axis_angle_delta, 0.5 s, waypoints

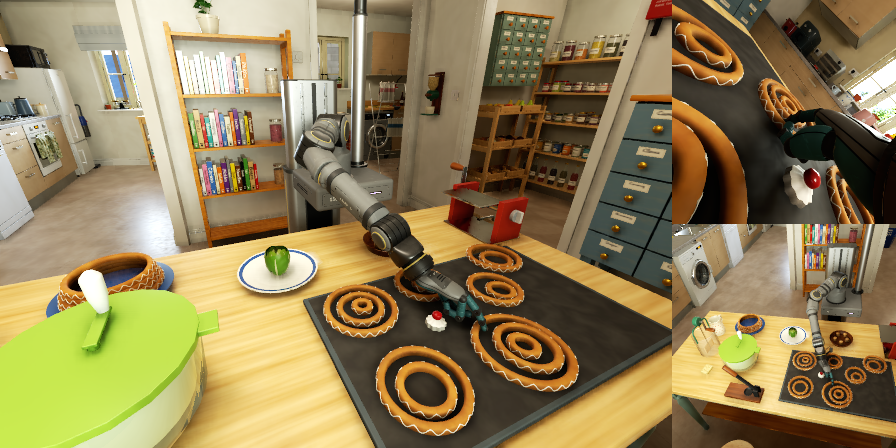R 694 -6 10, 22 10 -97, 88 41 25, 0, tips 27 65 80, 24 94 101, 5 34 54. Base. Camera 1024 -396 433, -84 36 -41, 39 92 -1

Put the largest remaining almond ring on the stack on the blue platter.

position: -6.3 -0.1 0.0; thumb: 0.0 0.0 0.0; index: 0.0 -0.2 0.1; middle: 0.0 -0.1 0.0
